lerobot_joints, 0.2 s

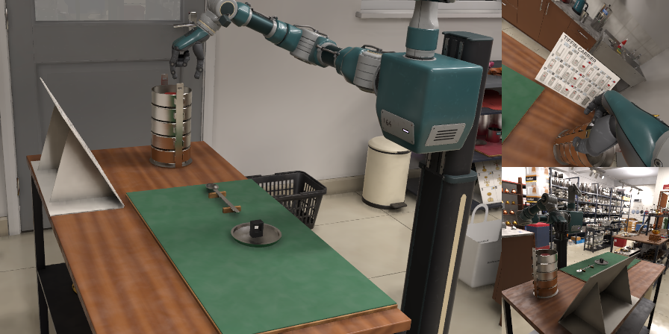R joints 97 91 -75 95 84 -76 10, 477 -511 307, 0 -1 -100, 99 -12 1, 32, tips 15 14 124, 15 79 125, 6 43 74, -10 40 66, -22 39 60. Torso joints 653. Base. Camera 1129 1317 737, -41 -85 -34, -91 41 5
{"j1.pos": 97.4, "j2.pos": 90.9, "j3.pos": -74.6, "j4.pos": 94.5, "j5.pos": 84.2, "j6.pos": -76.0, "j7.pos": 10.1, "grip.pos": 33, "thumb_x.pos": 14.8, "thumb_y.pos": 14.4, "thumb_z.pos": 124.4, "index_x.pos": 14.9, "index_y.pos": 78.7, "index_z.pos": 125.1, "middle_x.pos": 6.3, "middle_y.pos": 43.4, "middle_z.pos": 74.5, "ring_x.pos": -9.7, "ring_y.pos": 40.4, "ring_z.pos": 66.2, "little_x.pos": -21.6, "little_y.pos": 39.0, "little_z.pos": 59.6, "t1.pos": 653.1, "forward.pos": 0.0, "left.pos": 0.0, "turn_left.pos": 0.0}

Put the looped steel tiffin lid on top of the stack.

{"j1.pos": 96.0, "j2.pos": 90.4, "j3.pos": -73.8, "j4.pos": 103.5, "j5.pos": 82.3, "j6.pos": -76.7, "j7.pos": 19.1, "grip.pos": 30, "thumb_x.pos": 14.8, "thumb_y.pos": 16.4, "thumb_z.pos": 124.4, "index_x.pos": 14.8, "index_y.pos": 76.5, "index_z.pos": 125.2, "middle_x.pos": 6.2, "middle_y.pos": 43.6, "middle_z.pos": 74.6, "ring_x.pos": -9.7, "ring_y.pos": 40.4, "ring_z.pos": 66.2, "little_x.pos": -21.2, "little_y.pos": 39.0, "little_z.pos": 59.0, "t1.pos": 653.1, "forward.pos": 0.0, "left.pos": -0.1, "turn_left.pos": 0.0}
